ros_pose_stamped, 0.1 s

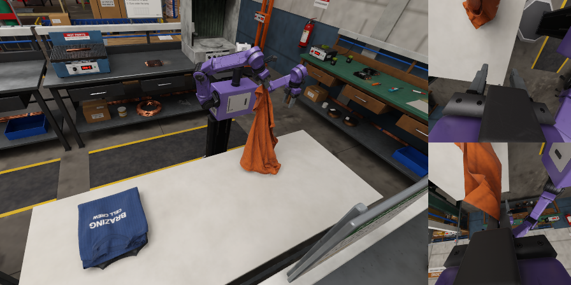R 410 -38 1395, 2 58 -82, -100 2 -1, 7. L 420 179 1237, 1 0 -100, -100 3 -1, 50. Base. Camera 1227 -810 1909, -64 37 -67, 44 90 7
right_pose: {position: {x: 0.4100, y: -0.0383, z: 1.3946}, orientation: {x: -0.668, y: 0.680, z: 0.209, w: 0.218}}
right_gripper: {position: 0.0071}
left_pose: {position: {x: 0.4200, y: 0.1787, z: 1.2368}, orientation: {x: -0.696, y: 0.718, z: -0.002, w: 0.002}}
left_gripper: {position: 0.0503}
base: {forward: 0.0000, left: 0.0000, turn_left: 0.000}

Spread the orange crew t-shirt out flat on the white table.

right_pose: {position: {x: 0.4087, y: -0.0385, z: 1.3953}, orientation: {x: -0.668, y: 0.680, z: 0.209, w: 0.218}}
right_gripper: {position: 0.0079}
left_pose: {position: {x: 0.4188, y: 0.1786, z: 1.2373}, orientation: {x: -0.696, y: 0.718, z: -0.002, w: 0.003}}
base: {forward: -0.0600, left: 0.0001, turn_left: -0.004}
